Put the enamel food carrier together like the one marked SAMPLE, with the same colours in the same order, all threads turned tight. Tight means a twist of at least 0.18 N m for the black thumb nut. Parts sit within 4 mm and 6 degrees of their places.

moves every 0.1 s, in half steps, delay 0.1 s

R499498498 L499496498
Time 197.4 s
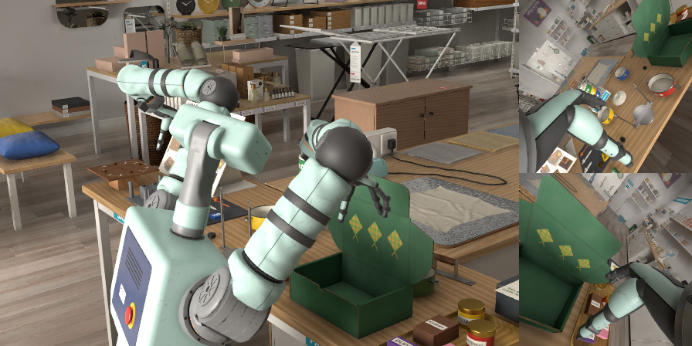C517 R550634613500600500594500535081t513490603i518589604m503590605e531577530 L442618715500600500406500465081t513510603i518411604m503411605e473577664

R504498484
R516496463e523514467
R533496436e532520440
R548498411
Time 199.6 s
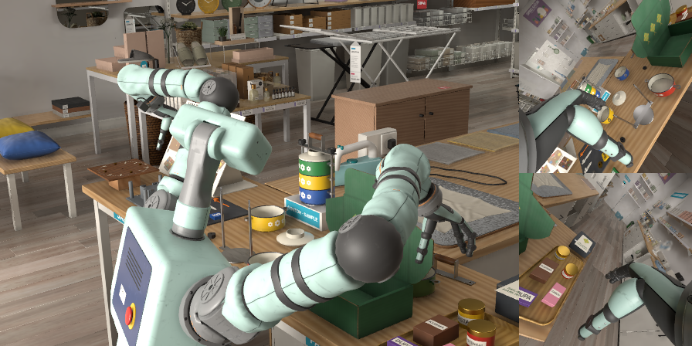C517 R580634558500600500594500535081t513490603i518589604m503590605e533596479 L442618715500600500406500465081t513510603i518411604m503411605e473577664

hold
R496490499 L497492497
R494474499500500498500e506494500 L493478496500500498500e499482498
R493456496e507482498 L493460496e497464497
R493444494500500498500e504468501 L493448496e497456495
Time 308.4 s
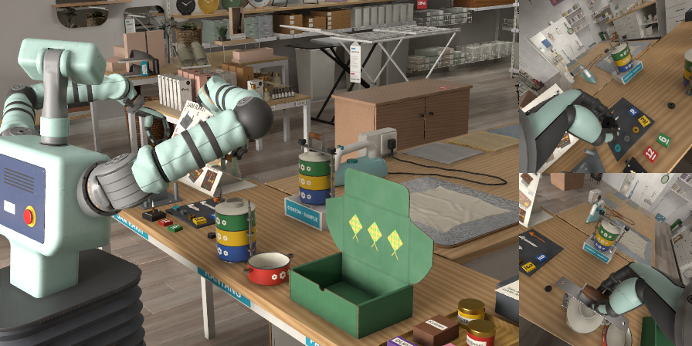C517 R475629723469594511584522549013t513525605i518550606m504551605e493584635 L417635796511597477410500456018t513476604i518446605m504445605e322596773

R508526494502498499500
R510540492504496499500
R513544491504496499500
R508536494
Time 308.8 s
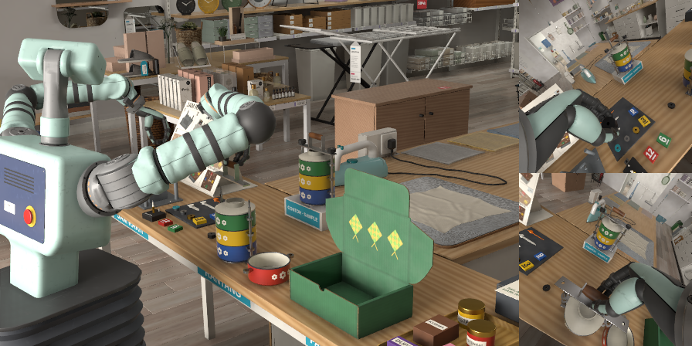C517 R477635722469594512584521550013t513525605i518550606m504551605e495587633 L417635796511597477410500456018t513476604i518446605m504445605e322596773

R503524497500498500500
R499512496
hold
R499496498
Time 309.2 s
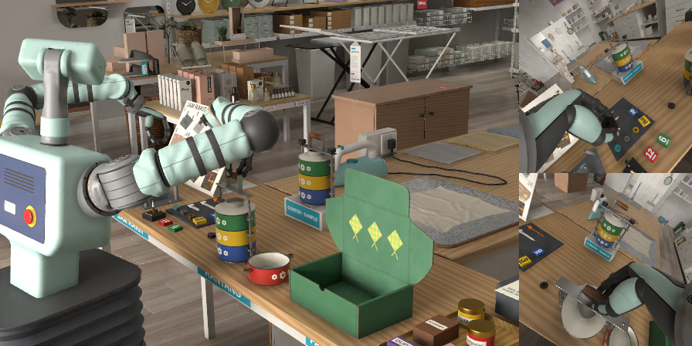C517 R478642722469594512583521552013t513525605i518550606m504551605e496591632 L418635796511597477410500456018t513476604i518446605m504445605e322596773

hold
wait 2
R500500498502498500500
R500502498
R499504498502498500500
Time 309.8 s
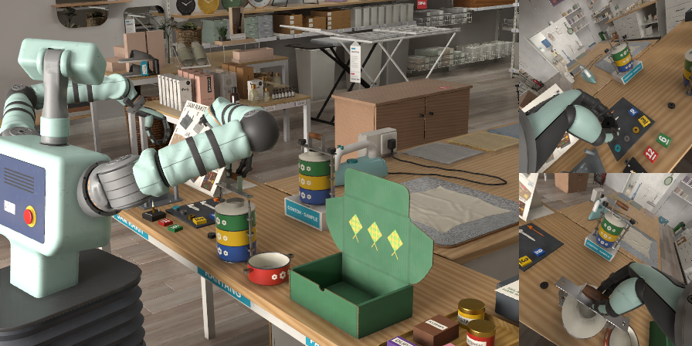C517 R478642722469594512583521552013t513525605i518550606m504551605e496591632 L417635796511597477410500456018t513476604i518446605m504445605e322596773

R499506498
R501506496
R499506496
R499506498
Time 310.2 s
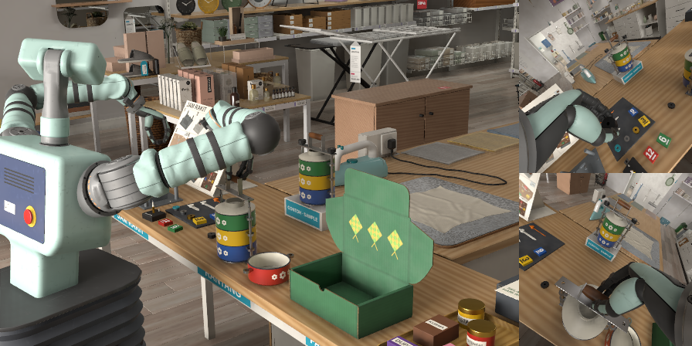C517 R478644722468594513582521553013t513525605i518550606m504551605e496592632 L417635796511597477410500456018t513476604i518446605m504445605e322596773

R500506498
hold
hold
R499496498
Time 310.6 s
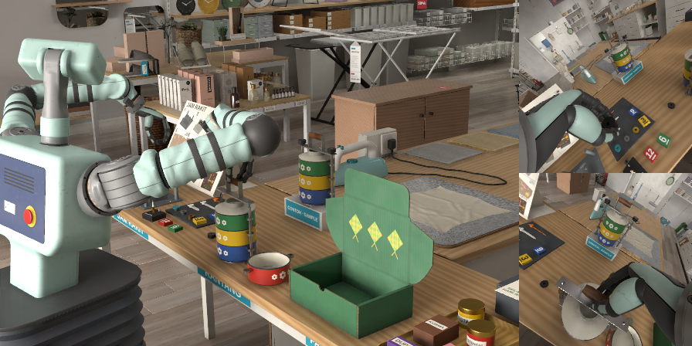C517 R478646722468594513582521553013t513525605i518550606m504551605e497593632 L417635796511597477410500456018t513476604i518446605m504445605e322596773

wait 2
Lt501487496m500505498
R499500498
R499506496
R499510496
R499512496t501515495
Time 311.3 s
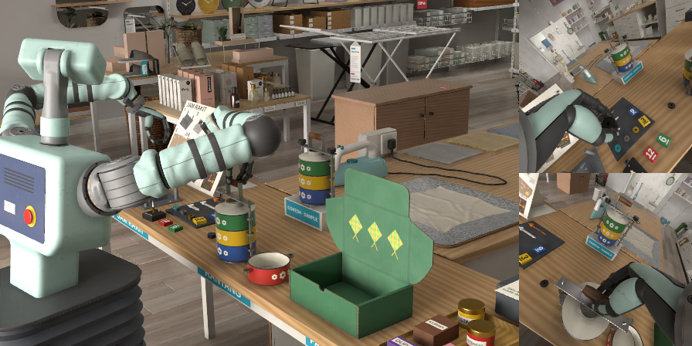C517 R478647722468594513582520553013t513525605i518550606m504551605e497594632 L417635796511597477410500456018t513476604i518447605m503445605e322596773

R497508497t501507498i499495498m500498499
Rt500499500i500499500m500499500
R499500498i500501500m500501500
Rt500499500i500502500m500502500
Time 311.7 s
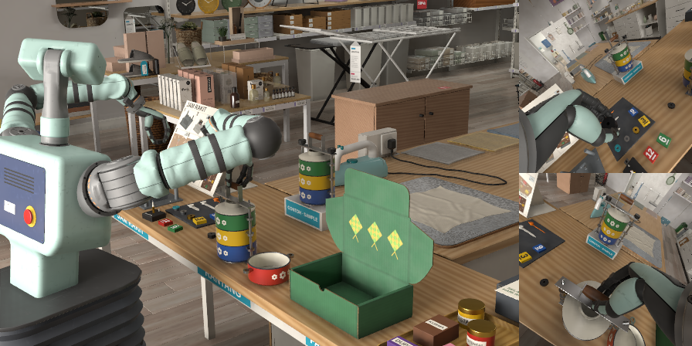C517 R478649722468594513582520553015t513523605i518551606m504551605e497595632 L417635796511597477410500456018t513476604i518447605m503445605e322596773

Rt500498500i500502500m500503500
Rt500497500i500503500m500503500
Rt500493499i500510499m500508500
Rt500495499
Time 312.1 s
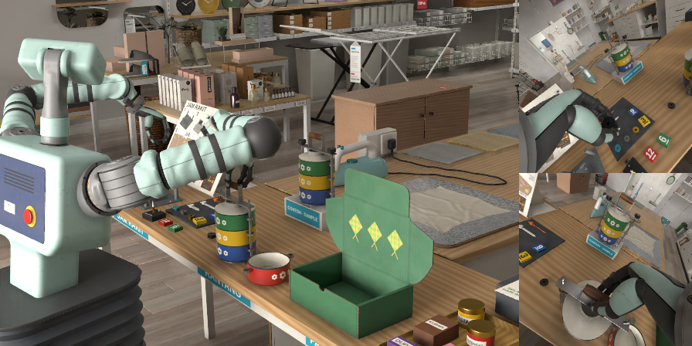C517 R478649722468594513582521553020t513521605i518553606m504554605e497595633 L417635796511597477410500456018t513476604i518447605m503445605e322596773

Ri500507499m500506500
Rt500499500
hold
Rt500501500
Rt500501500i500499500
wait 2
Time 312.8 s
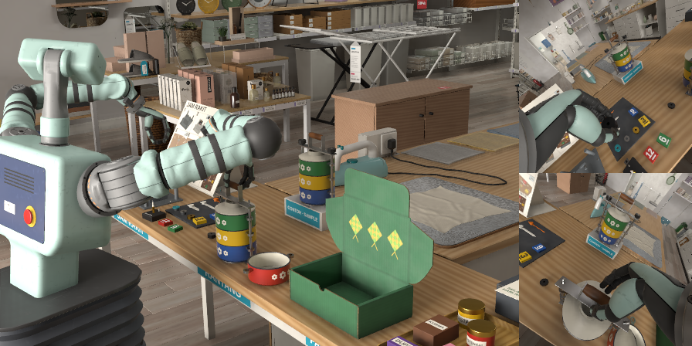C517 R478649722468594513582521553031t513517604i518561605m504561605e497595632 L417635796511597477410500456018t513476604i518447605m503445605e322596773

R499472498
R498448501500502498500t500497500i500503500m500503500
R485444519497504495500t500495500i500505500m500504500
R471456542496508491500t500496500m500504500
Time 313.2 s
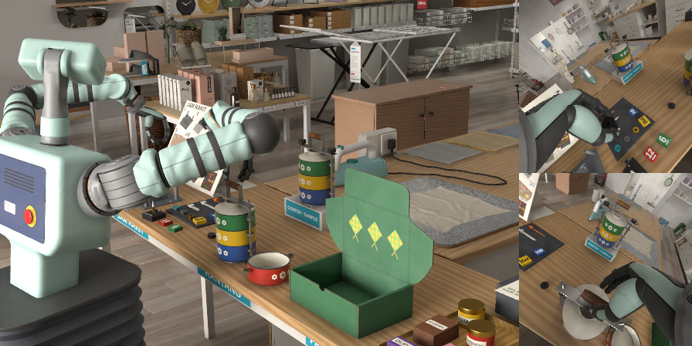C517 R477643722469594513583520552033t513516604i518562605m504563605e496592632 L418635796511597477410500456018t513476604i518447605m503445605e322596773

R457492570495510488500
R448528592495510488500
R442548597495510486500
R444560591495510486500
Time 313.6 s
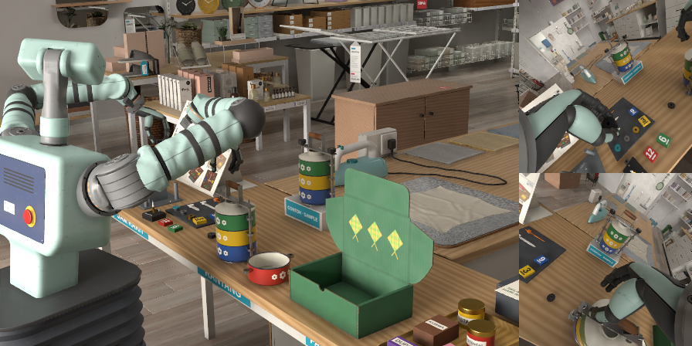C517 R468644739478597510588515545040t512514604i518566605m504566605e489588652 L417635796511597477410500456018t513476604i518447605m503445605e322596773

R451576578496510484500
R459592562494510484500
R474608539493512486500
R484618521495512486500
